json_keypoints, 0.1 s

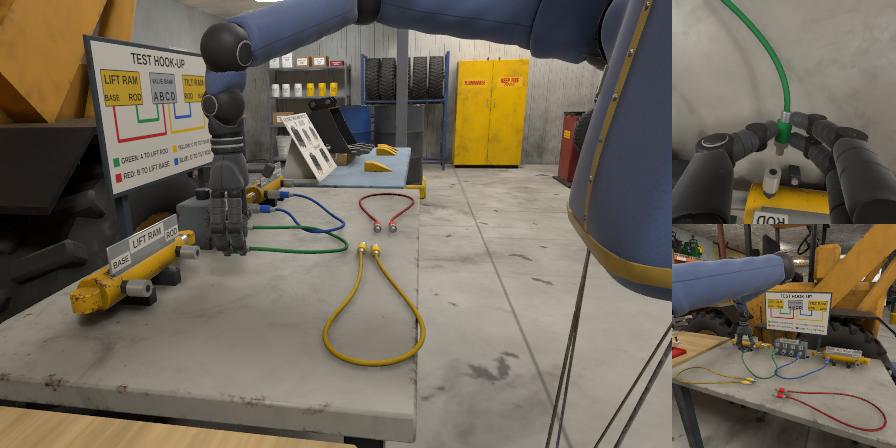R 771 -21 75, -2 0 -100, -22 98 1, 12, tips 0 -19 175, 15 16 177, -15 16 178. Base. Camera 332 758 354, 28 -92 -27, -96 -28 -2
{"arm": {"points": [773.4, -21.6, 194.6, 774.7, -36.9, 74.5, 767.6, -5.6, 74.7], "thumb": [0.0, -18.5, 175.4], "index": [15.2, 16.0, 177.1], "middle": [-15.2, 16.1, 177.6]}, "base": [0.0, 0.0, 0.000]}

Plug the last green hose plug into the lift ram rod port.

{"arm": {"points": [796.2, -19.8, 183.0, 796.9, -29.4, 62.9, 792.8, -9.9, 63.0], "thumb": [0.0, 14.1, 157.3], "index": [15.2, -9.2, 164.8], "middle": [-15.2, -11.7, 164.6]}}
